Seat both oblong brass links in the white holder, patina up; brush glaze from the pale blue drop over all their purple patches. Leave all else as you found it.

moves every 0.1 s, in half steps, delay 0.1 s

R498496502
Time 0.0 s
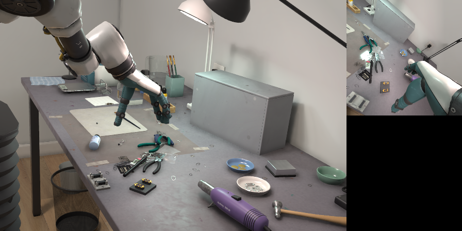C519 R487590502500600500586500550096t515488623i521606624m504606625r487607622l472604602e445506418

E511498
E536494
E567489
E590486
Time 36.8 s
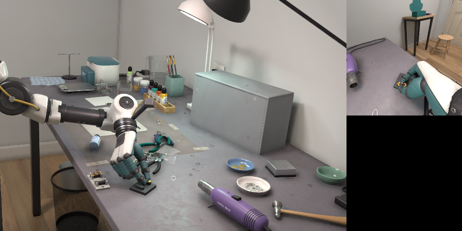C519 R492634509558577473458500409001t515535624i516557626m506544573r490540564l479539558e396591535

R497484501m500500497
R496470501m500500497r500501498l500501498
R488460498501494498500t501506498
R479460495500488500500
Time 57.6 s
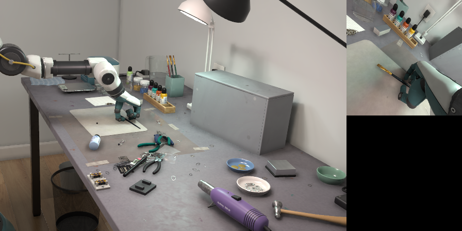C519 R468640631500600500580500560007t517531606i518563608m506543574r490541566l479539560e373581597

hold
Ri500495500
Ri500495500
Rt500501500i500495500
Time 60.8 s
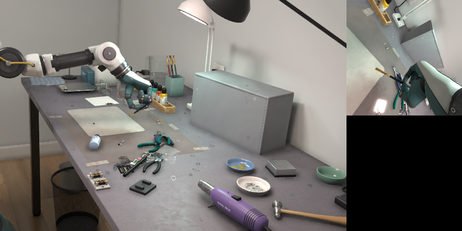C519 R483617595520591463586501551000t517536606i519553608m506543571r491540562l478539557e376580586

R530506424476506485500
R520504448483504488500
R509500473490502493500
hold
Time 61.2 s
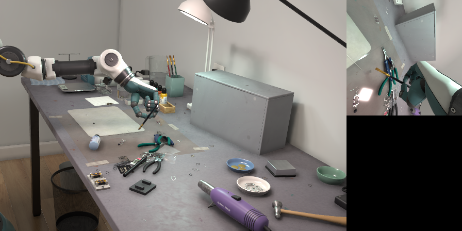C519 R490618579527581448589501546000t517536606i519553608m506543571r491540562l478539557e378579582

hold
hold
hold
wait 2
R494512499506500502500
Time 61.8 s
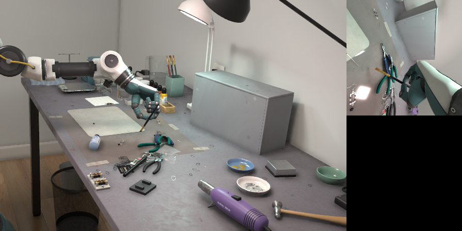C519 R491618578528580446589501546000t517536606i519553608m506543571r491540562l478539557e378579582

R491526501509500504500
R492532499509500504500
R494524499506498502500
R496516500
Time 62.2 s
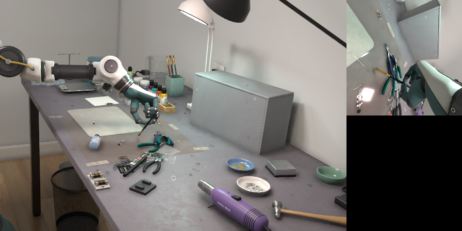C519 R490623578526583450589500546000t517536606i519553608m506543571r491540562l478539557e378579582

R496510500
hold
R498498499
hold
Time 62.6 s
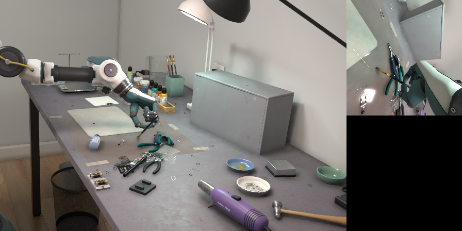C519 R490625578526583451588500547000t517536606i519553608m506543571r491540562l478539557e378579582

R499492497
R499482497
R500472496
R496460490500502500500
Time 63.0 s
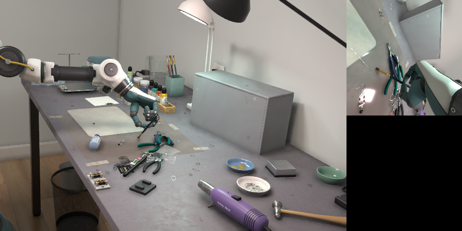C519 R490624577526583451588500547000t517536606i519553608m506543571r491540562l478539557e378579581

R490454478499504502500
R479454452497508501500
R467460425498512499500
R458464404496516498500
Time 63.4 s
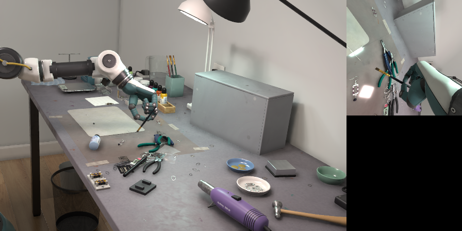C519 R488617571524583449590501544000t517536606i519553608m506543571r491540562l478539557e377580577

R456466399496518498500
R456470399496518500500
R455476396496518500500
R454482394496518500500
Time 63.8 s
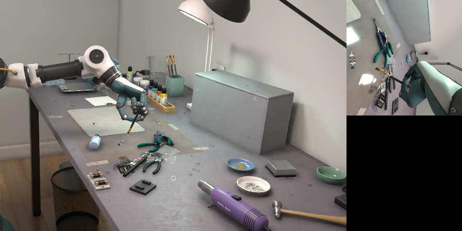C519 R480611551519582445594501534000t517536606i519553608m506543571r491540562l478539557e371583562

R454488394496518498500
R457494392494518498500
R455500392494518498500
R456506394496518500500
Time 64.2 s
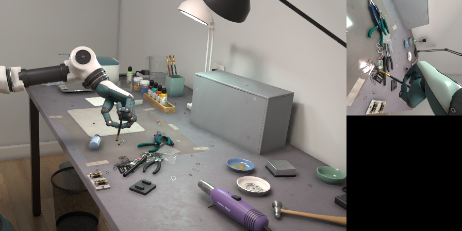C519 R470610527512579440598501521000t517536606i519553608m506543571r491540562l478539557e363581540

R455510396496518500500
R458516400496518500500
R459518407496516500500
R468516428496512498500
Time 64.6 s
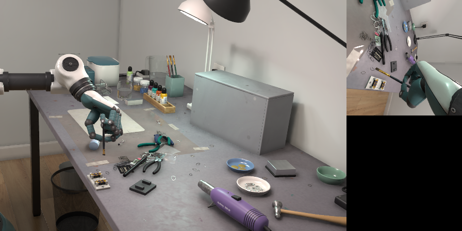C519 R463613510506578438599501510000t517536606i519553608m506543571r491540562l478539557e358576529

R479510452498508499500
R489504476498504499500
hold
hold
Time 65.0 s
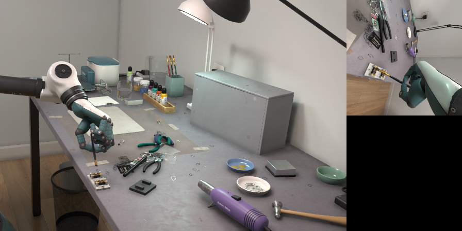C519 R460615501503577437600501506000t517536606i519553608m506543571r491540562l478539557e354572522

hold
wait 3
R498504504
R498510504
R499516502498500499500
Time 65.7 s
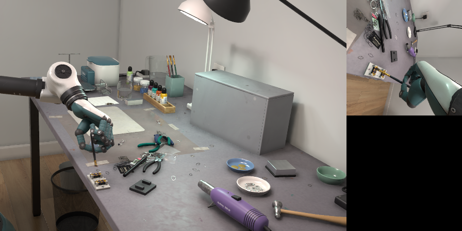C519 R460616501503577436600501506000t517536606i519553608m506543571r491540562l478539557e354573523

R500516500
R501512498
R503504493
R505498487
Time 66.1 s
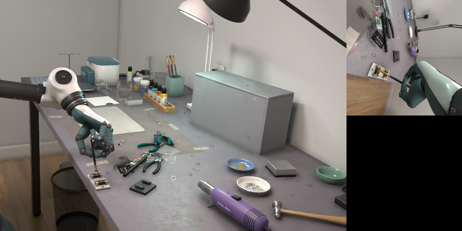C519 R460619501503577436600501506000t517536606i519553608m506543571r491540562l478539557e355575525

R506496481
R509496478
R510496476
R512496472
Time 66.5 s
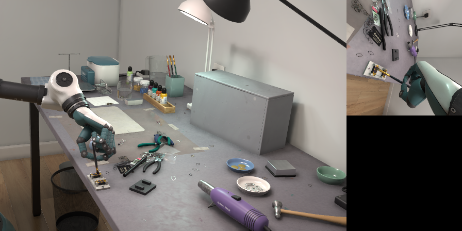C519 R462620498503577436600501506000t517536606i519553608m506543571r491540562l478539557e356575526

R514496471
R514496471
R513496475
R510494476
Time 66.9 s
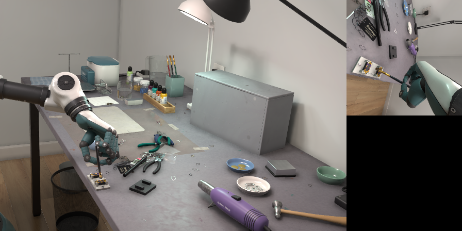C519 R465620492503577436600501506000t517536606i519553608m506543571r491540562l478539557e360574528

R510494476
R509494478
R505494483
R502486490
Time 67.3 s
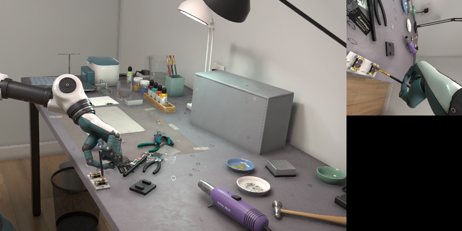C519 R467620487503577436600501506000t517536606i519553608m506543571r491540562l478539557e363573530

R498478499
R486474518
R471478538
R457486556
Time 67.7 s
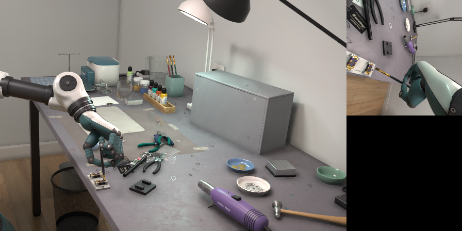C519 R467617487503577436600501506000t517536606i519553608m506543571r491540562l478539557e363571529

R451494564
R459502556
R469506541
R484514523
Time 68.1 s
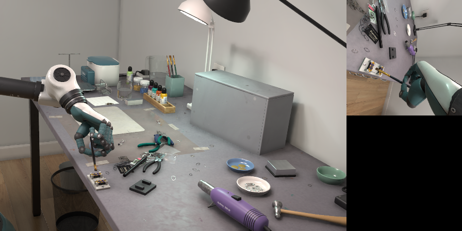C519 R459616497503576436600500506000t517536606i519553608m506543571r491540562l478539557e354571521

R493516510
R500512500
R503504493
R505498487
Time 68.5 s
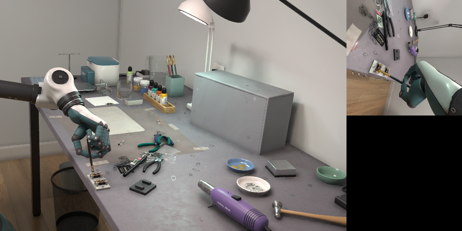C519 R458619500503577436600501506000t517536606i519553608m506543571r491540562l478539557e352573522

R508496482
R509496478
R510496476
R512496472
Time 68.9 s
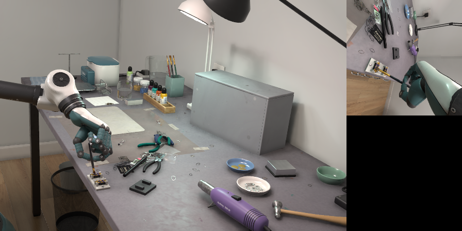C519 R460620497503577436600501506000t517536606i519553608m506543571r491540562l478539557e354573523

R515494469
R515496469
R513496475
R510496476
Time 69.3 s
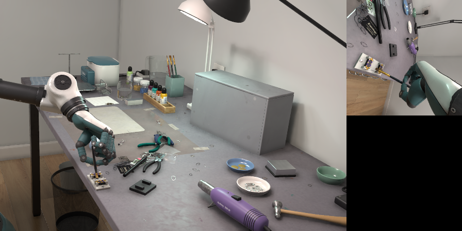C519 R463619491503577436600501506000t517536606i519553608m506543571r491540562l478539557e357573525

R510496476
R509494478
R507492483
R502482490
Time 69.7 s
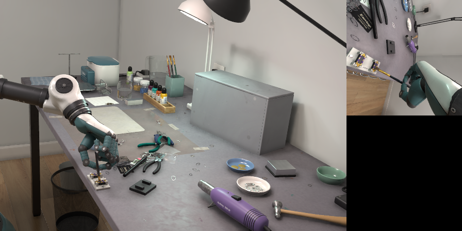C519 R465620486503577436600501506000t517536606i519553608m506543571r491540562l478539557e361572528

R499472497
R494468504
R493468510
R492478508
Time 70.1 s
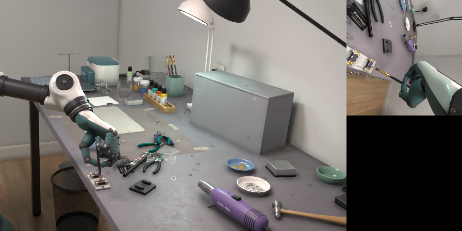C519 R466616485503577436600501506000t517536606i519553608m506543571r491540562l478539557e361570526

R496488505
hold
hold
R498490519504498502500
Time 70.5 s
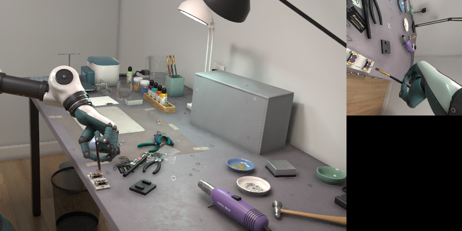C519 R465614486503577436600501506000t517536606i519553608m506543571r491540562l478539557e360569524

R498484540507496503500
R498476571511494505500
R498472592515490506500
R499470610519488506500
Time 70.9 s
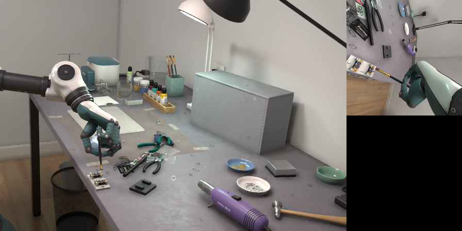C519 R465612492503579439600502508000t517536606i519553608m506543571r491540562l478539557e360569523

R499472615521488507500
R499476619523488508500
R502480618520486509500
R501486620520486509500
